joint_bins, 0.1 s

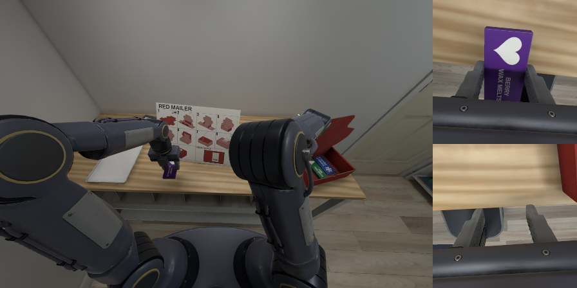R joints -60 47 -100 109 -147 -69 133, 382 -290 162, -1 0 -100, 0 -100 0, 55. L joints -38 19 -35 112 -11 54 11, 396 201 122, 0 0 -100, 0 -100 0, 51. Torso joints 457. Base. Head 0 49. Camera 50 1 668, 66 0 -75, 0 -100 0

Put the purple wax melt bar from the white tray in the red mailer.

128 128 128 128 128 128 128 127 128 128 128 128 128 128 128 105 128 125 108 130 128 128
